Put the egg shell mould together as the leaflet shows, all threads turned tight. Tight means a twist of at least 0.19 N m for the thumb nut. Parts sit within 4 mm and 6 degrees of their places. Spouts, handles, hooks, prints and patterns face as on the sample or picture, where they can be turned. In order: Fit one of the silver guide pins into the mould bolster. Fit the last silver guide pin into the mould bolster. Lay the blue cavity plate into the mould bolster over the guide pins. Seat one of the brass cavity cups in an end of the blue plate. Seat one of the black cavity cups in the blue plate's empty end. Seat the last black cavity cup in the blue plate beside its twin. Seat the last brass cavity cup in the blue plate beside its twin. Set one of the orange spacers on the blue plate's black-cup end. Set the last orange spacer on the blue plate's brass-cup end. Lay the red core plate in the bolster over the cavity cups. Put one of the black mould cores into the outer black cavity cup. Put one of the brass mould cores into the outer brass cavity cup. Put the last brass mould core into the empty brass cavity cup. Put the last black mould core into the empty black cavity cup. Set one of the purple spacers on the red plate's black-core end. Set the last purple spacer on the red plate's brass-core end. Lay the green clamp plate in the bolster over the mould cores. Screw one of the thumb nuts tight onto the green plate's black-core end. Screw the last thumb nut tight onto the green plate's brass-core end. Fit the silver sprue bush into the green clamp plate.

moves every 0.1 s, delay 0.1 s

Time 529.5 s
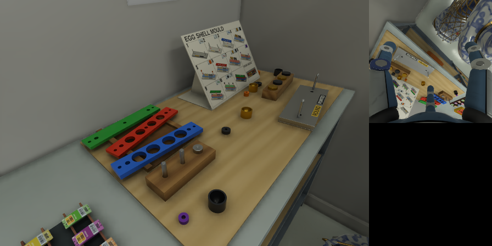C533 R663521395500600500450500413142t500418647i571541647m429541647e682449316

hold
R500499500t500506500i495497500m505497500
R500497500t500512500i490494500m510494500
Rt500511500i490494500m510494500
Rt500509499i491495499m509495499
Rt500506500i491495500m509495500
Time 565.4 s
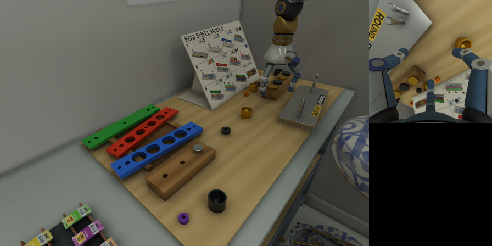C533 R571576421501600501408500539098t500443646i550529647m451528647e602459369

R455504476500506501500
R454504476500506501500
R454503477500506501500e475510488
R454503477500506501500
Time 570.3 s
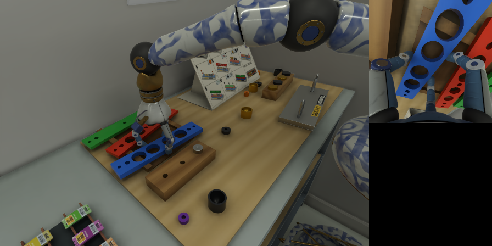C533 R473594372500600501435499576068t500454646i534522646m466522646e550514350

R502488501t500522496i491487497m509486497
R509480504t500520496i493486497m506486497
R519475509500499500500i495486497m505485497
R533478514500498500500
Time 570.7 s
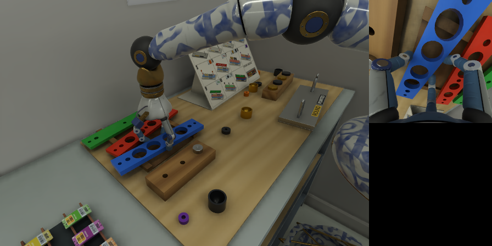C533 R475590373499600501435499576061t500454647i528521645m472521645e552509350

R544485519500498500500i496485497m505484497
R548489521499498500500
R550492521499497499500i488489496m512489496
R550493521e524468504
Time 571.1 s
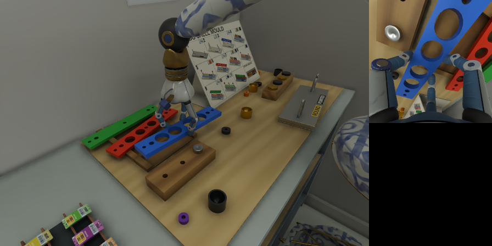C533 R492583380498600501433498574061t500453647i528520645m472520645e562487351

R549493521500498499500
R549493521500498499500i493489496m508488496
R550494522500498499500
R550494522500498499500
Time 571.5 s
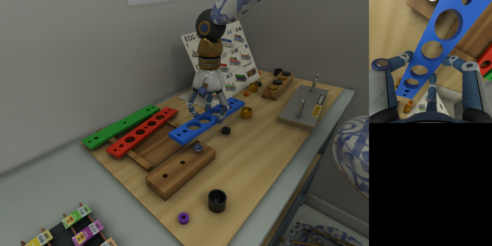C533 R514581389498600501430498572057t500453647i524520645m476520645e573473354

R549493522500498498500i495488497m505488497
R549493522500498498500
R548493521500498499500i496487497m505487496
R549493521500498499500
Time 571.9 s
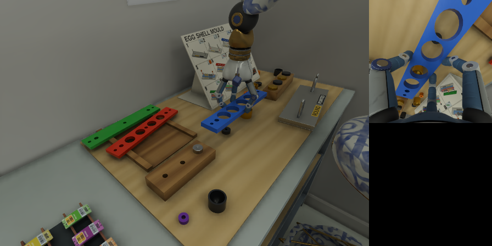C533 R539578400499600501428498569057t500453647i524520645m476520645e588462358

R549494522500497499500i496486497m504486497
R549494522
R549493521500498499500
R549493521500498499500
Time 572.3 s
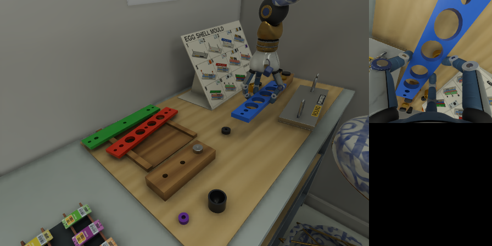C533 R561576409499600501425498566057t500453647i524520645m476520645e600457361

R549493522499498499500
R549493522499498499500i493490496m508490496
R549494521500498499500
R549494521500498499500
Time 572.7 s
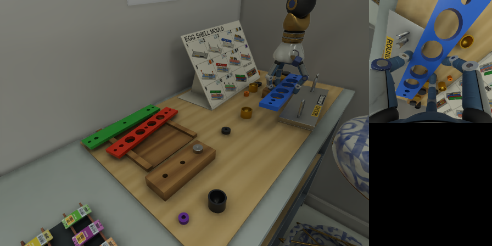C533 R584573418499600501423499564057t500453647i524520645m476520645e609455364

R548494521500498499500
R541495518
R533496514500499500500i494489497m506488497
R523498510
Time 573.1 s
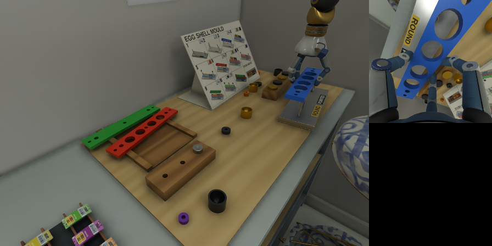C533 R602572426499600501421499562056t500453647i523520644m477521644e615454366

R514500506500499499500
R506500503
hold
hold
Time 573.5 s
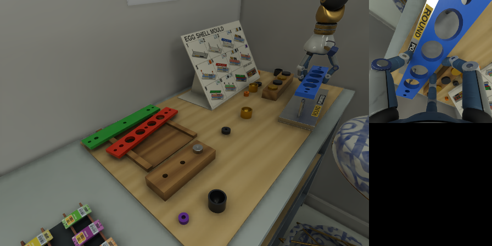C533 R609572429499600501420499561056t500453647i523520644m477520644e617455368

hold
hold
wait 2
R500503500
R500506500500500501500i495488497
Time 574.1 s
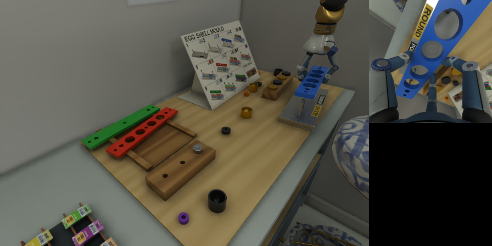C533 R609572429500600501420499561056t500453647i523520644m477520644e616455368

R500507500
R500507500
R500507500m505487497
R500507500
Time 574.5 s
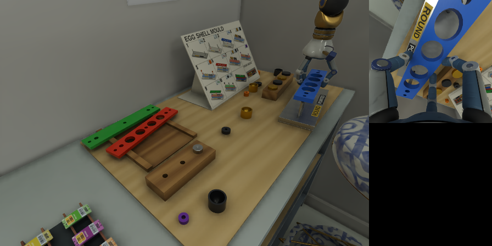C533 R609576429499600501420498561056t500453647i523520644m477520644e615456371

R500507500
R500505499
R500502499
hold
